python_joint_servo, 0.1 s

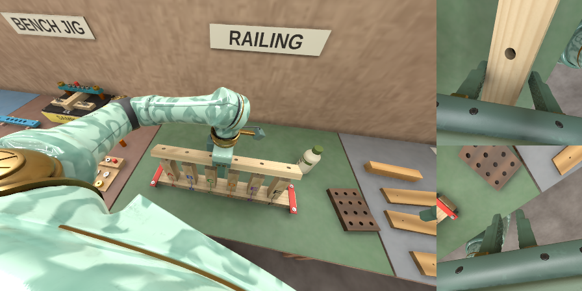R joints 99 71 -94 115 -124 108 16, 408 -348 1060, 0 0 -100, -11 -99 0, 21. L joints 66 38 -68 128 126 -137 65, 343 140 1010, -2 2 -100, -94 -34 1, 62. Torso joints 386. Base. Head 28 52. Camera 117 35 1416, 55 29 -78, 47 -88 0
right.servo_j([1.721, 1.236, -1.642, 2.005, -2.160, 1.886, 0.273])
right.gripper.move(0.021)
left.servo_j([1.146, 0.655, -1.189, 2.231, 2.196, -2.389, 1.138])
left.gripper.move(0.062)
torso.move(0.386)
base.move(0.000, 0.000, 0.000)
head.move(0.488, 0.899)

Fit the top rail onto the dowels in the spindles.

right.servo_j([1.719, 1.236, -1.643, 2.005, -2.160, 1.884, 0.274])
left.servo_j([1.164, 0.654, -1.196, 2.233, 2.211, -2.387, 1.147])
